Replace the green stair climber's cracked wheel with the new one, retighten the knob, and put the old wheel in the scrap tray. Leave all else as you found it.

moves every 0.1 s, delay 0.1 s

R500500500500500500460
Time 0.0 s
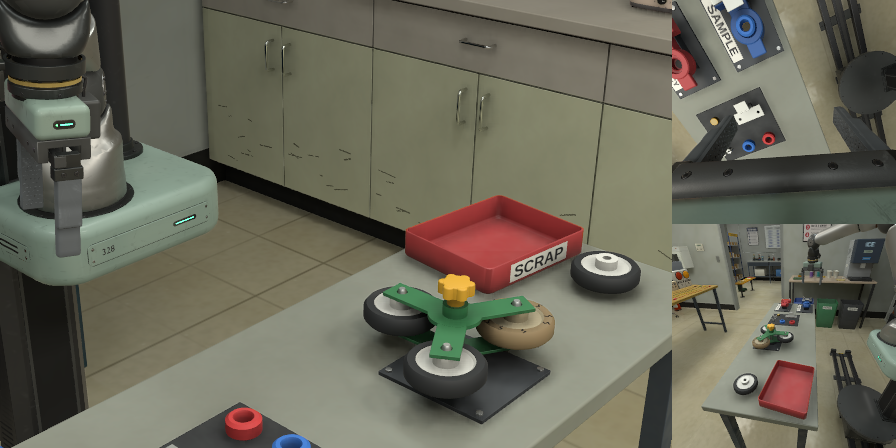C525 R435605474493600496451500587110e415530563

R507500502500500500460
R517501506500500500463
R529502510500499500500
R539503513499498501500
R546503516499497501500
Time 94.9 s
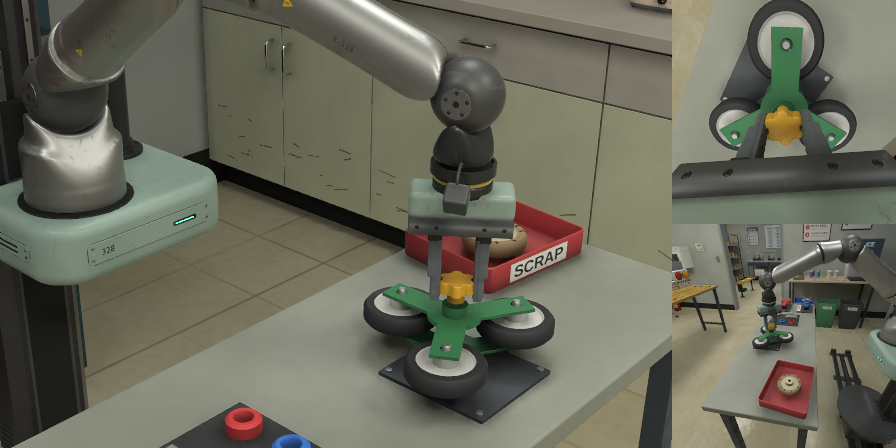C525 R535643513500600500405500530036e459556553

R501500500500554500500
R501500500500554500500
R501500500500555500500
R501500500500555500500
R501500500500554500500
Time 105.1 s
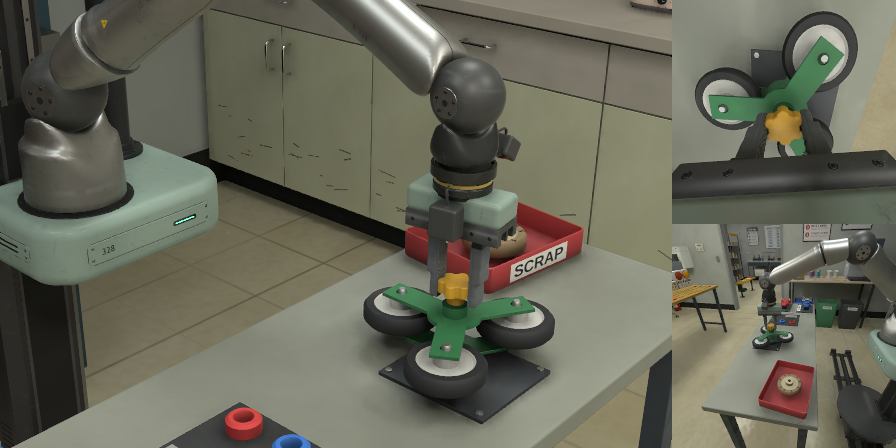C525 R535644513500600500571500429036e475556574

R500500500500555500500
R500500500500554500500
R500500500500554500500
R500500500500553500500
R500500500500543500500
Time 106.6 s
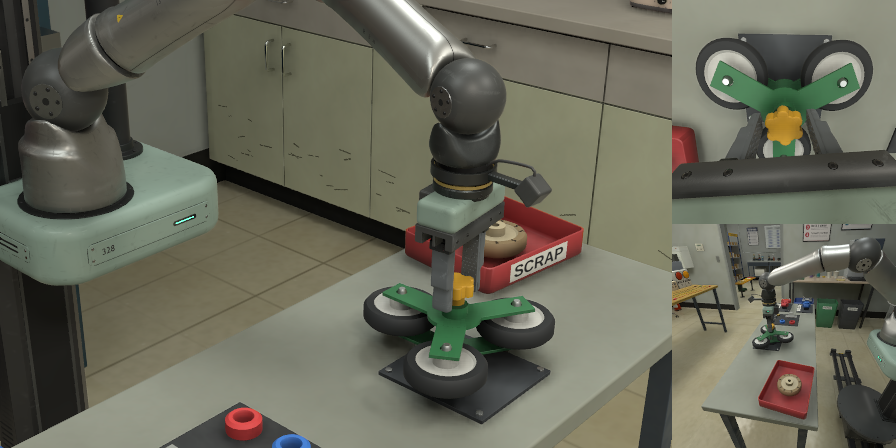C525 R535644513500600500442500419050e481560581

R500500500500472500500
R500500500500460500500
R500500500500451500500
R500500500500447500500
R500500500500447500500
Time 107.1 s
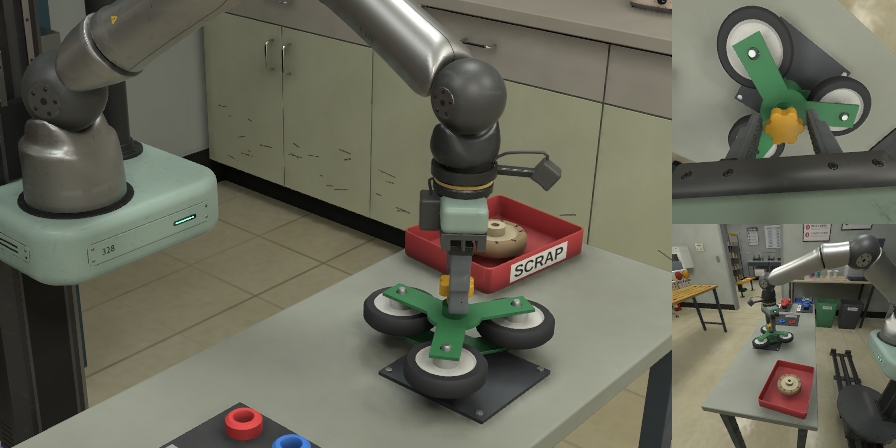C525 R535644513500600500515500401050e477558577

R500500500500447500500
R500500500501447500500
R500500500501447500500
R500500499500447500500
R500500500500447499500
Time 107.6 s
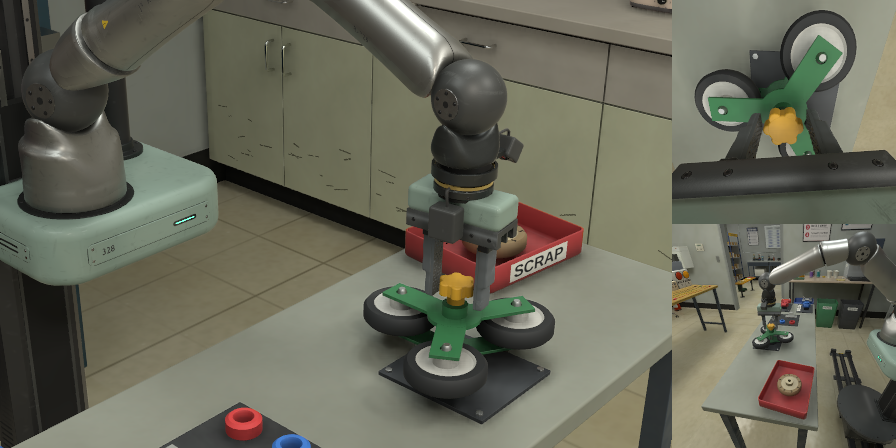C525 R535644513500600500592500460050e473556572

R500500500500447500500
R500500500500447500500
R500500501500446500500
R499500500500446500500
R500500500500447500500
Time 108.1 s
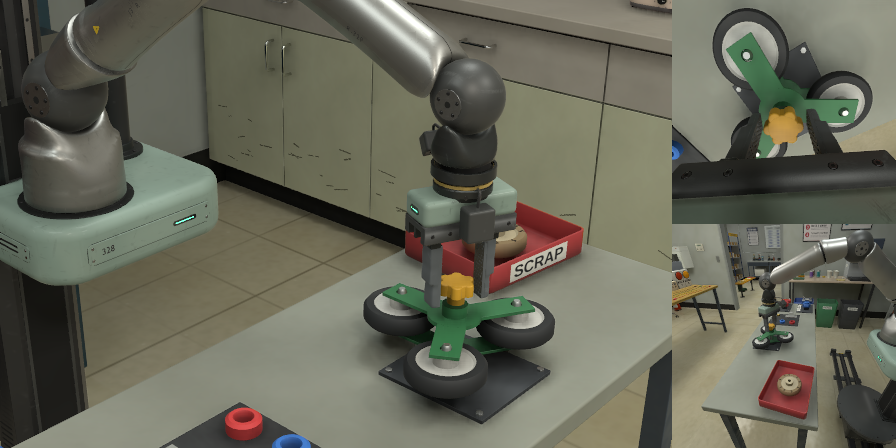C525 R535644513500600500582500557050e468554566

R500500500500447500500
R500500500500447500500
R500500500500447500500
R500500500500447500500
R500500500500446500500
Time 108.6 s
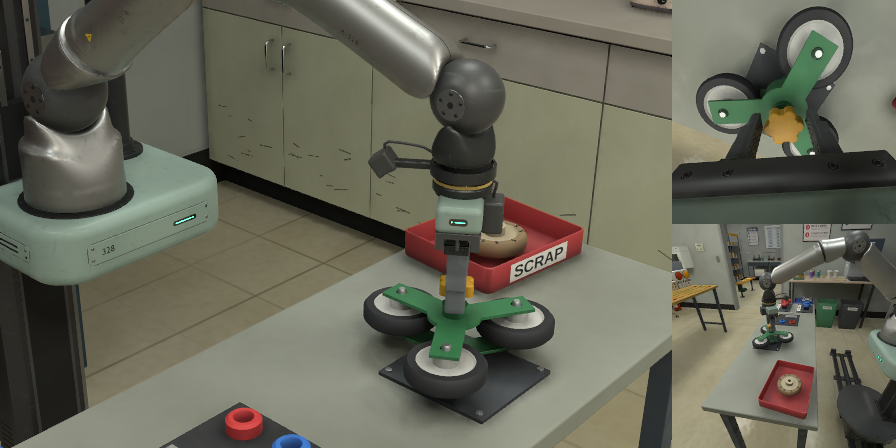C525 R535644513500600500495500600050e464554560

R500501500500447500500
R500501500500447500500
R500500500500447500500
R500500500500447500500
R500500500500447500500
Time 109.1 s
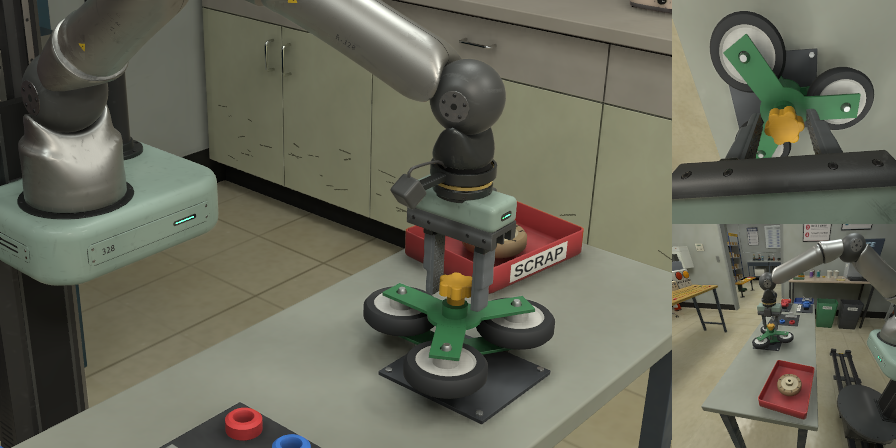C525 R535644513500600500413500549050e460556554

R500500500500446500500
R500500500500447500500
R500500500500447500500
R500500500500448500500
R500500500500454500500
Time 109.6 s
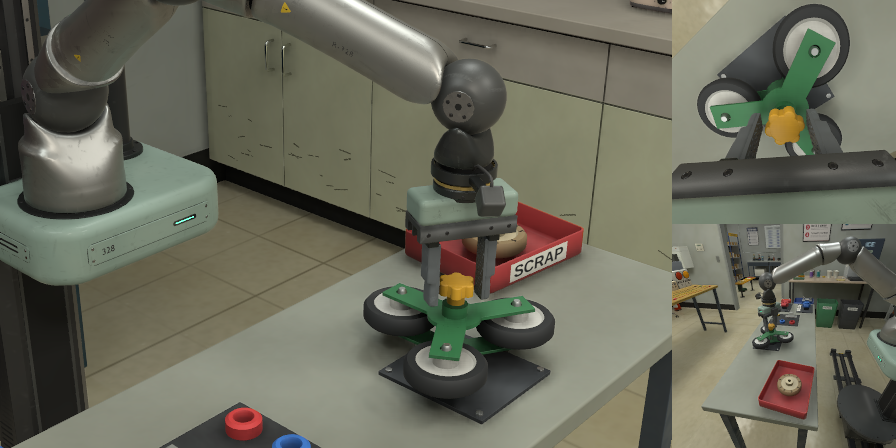C525 R535644513500600500412500453050e456558548

R500500500500463500500
R500500500500473500500
R500500500501483500500
R500500500500492500500
hold
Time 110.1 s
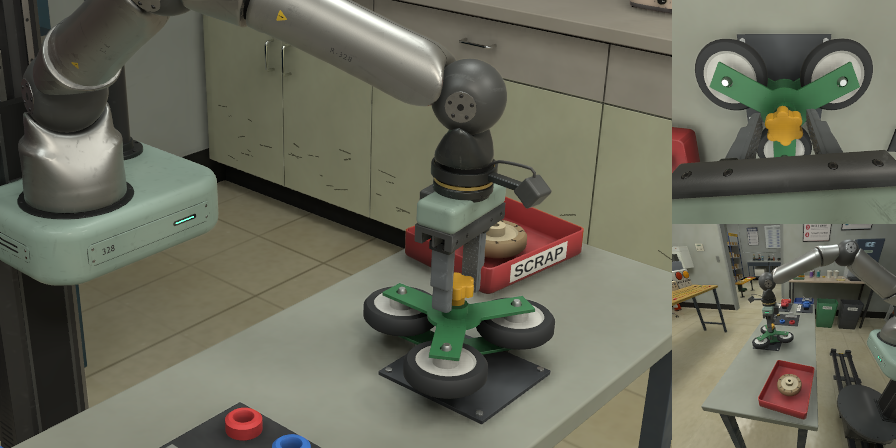C525 R535644513500600500441500419050e454560545

hold
R500500500501501500460
R500500500501500500460
R500500500500500500460
R500500500500500500490
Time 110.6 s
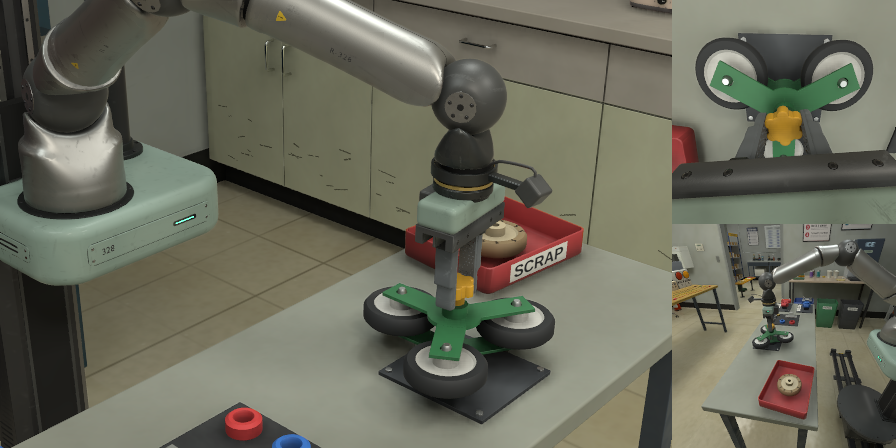C525 R535644513500600500441500419036e454560545

R500500500500503500490
R500500500500516500490
R500500500500531500500
R500500500500543500500
R500500500500551500500
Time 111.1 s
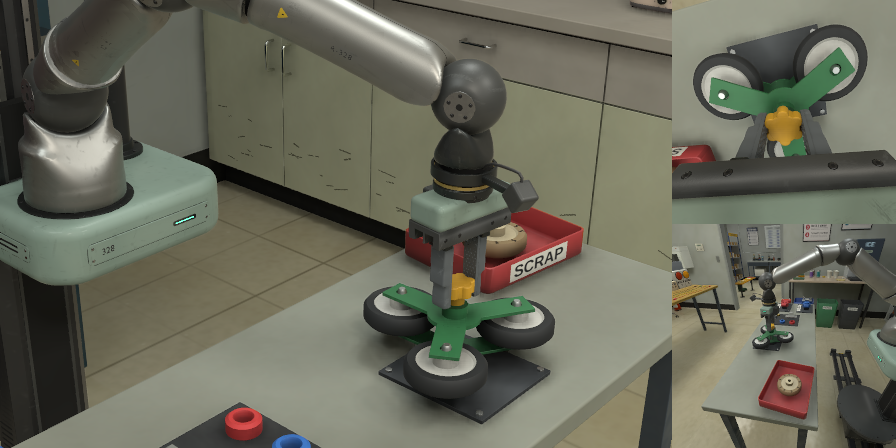C525 R535644513500600501413500450036e456558548

R500500500500554500500
R500500500500554500500
R500500500500554500500
R501500500500555501500
R501500500500555501500
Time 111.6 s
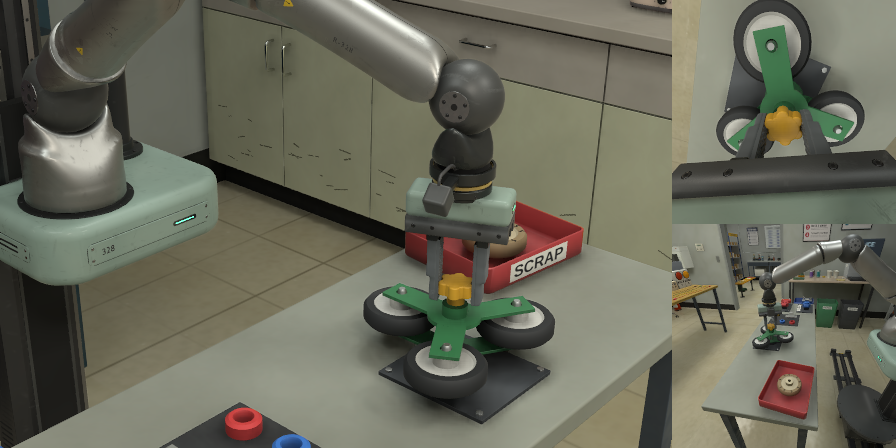C525 R535644513501600500412500548036e459556554

R501500500500555501500
R501500500500554501500
R501500500500555501500
R501500500500555501500
R501500500500554501500
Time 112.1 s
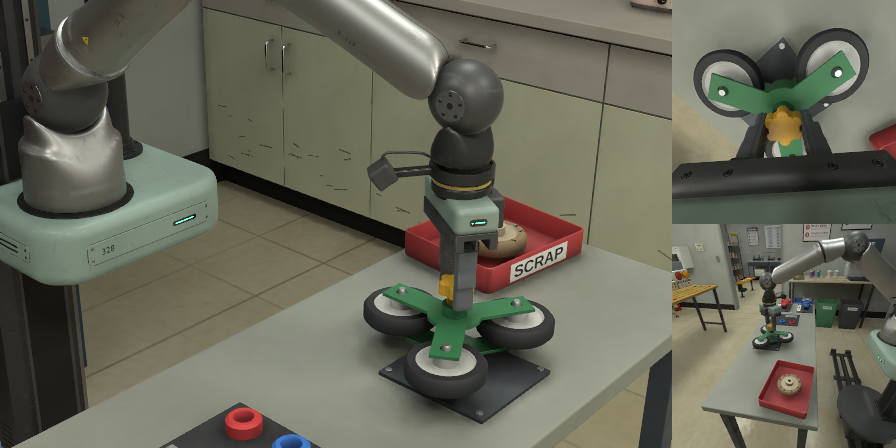C525 R535644513501600500497500600036e464554560

R501500500501554501500
R501500500501555501500
R501500500501555500500
R501500500501555500500
R501500500501555500500
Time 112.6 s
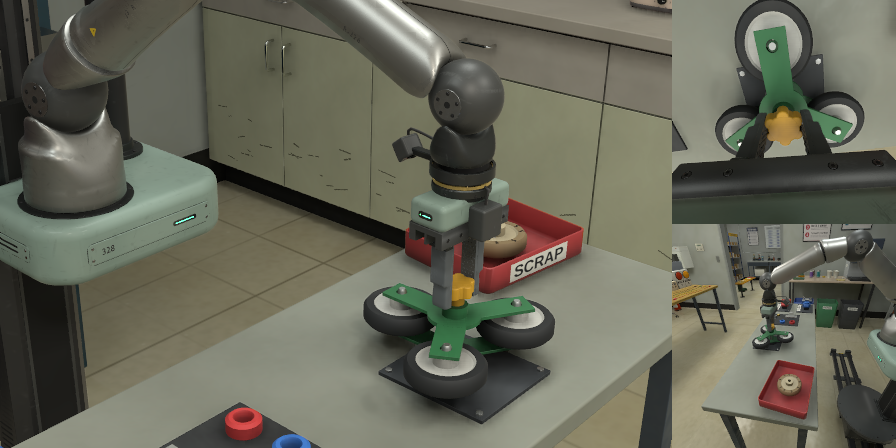C525 R535644513500600499585500553036e468554566

R501500500501555500500
R501500500501554500500
R501500500501554500500e511505512
R500500499501555500500
R500500500501555500500
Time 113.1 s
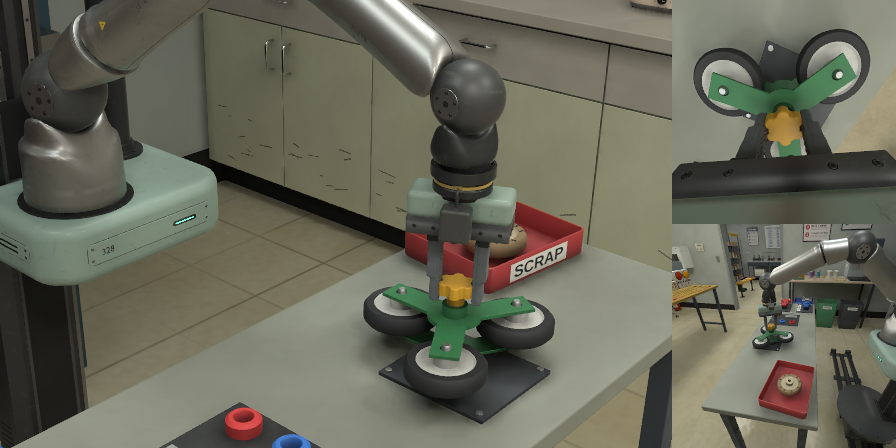C525 R535644513500600500589500454036e474556573

R500500500500554500500
R500500500500555499500
R500500500500555499500
R500500500500555500500
R500500500500555500500
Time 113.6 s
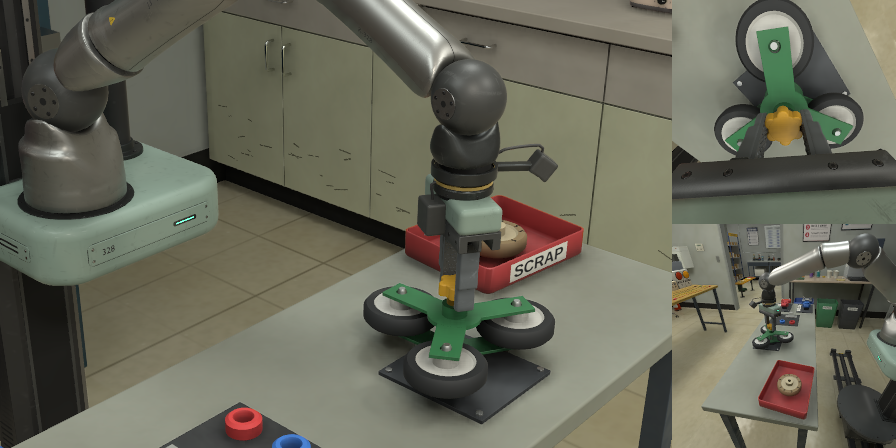C525 R535644513500600500506500400036e478559578

R500500500500552500500
R500500500500542500500
R500500500500530500500
R500500500500516500500
R500500500500506500500
